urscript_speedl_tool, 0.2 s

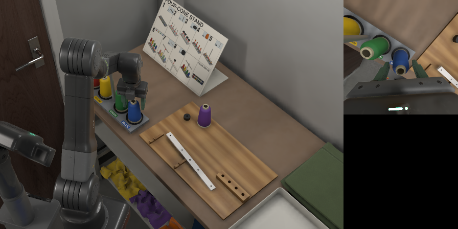R -134 1370 1219, 0 100 0, 98 0 -18, 63. Base. Camera 1469, 1 76 65, 100 -1 0

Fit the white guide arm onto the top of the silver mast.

speedl(in_tool([-0.015, 0.023, -0.140, 0.00, -0.01, -0.09]), a=5)
rq_move(109)
set_base([0.000, 0.000, 0.00])
